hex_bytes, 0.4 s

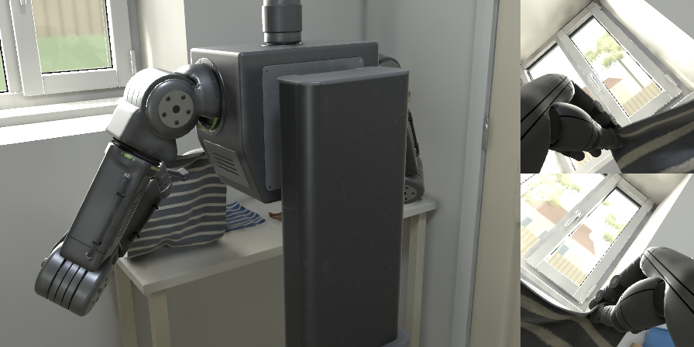R -118 311 1366, -61 42 67, -28 -91 31, 0, tips 13 34 105, 20 41 105, 4 41 106, -11 39 102, -23 40 92. L -295 311 1255, -37 42 83, 17 91 -39, 0, tips 12 -36 105, 18 -44 106, 2 -39 106, -11 -38 102, -24 -40 92. Base. Camera 1420, -1 29 96, 100 3 0

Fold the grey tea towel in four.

8199F968978B7F87EFFFF80080080080080080080080080080080080080080080081160B68686F800803FFF800800800800800800800800800800800800800800800800800800
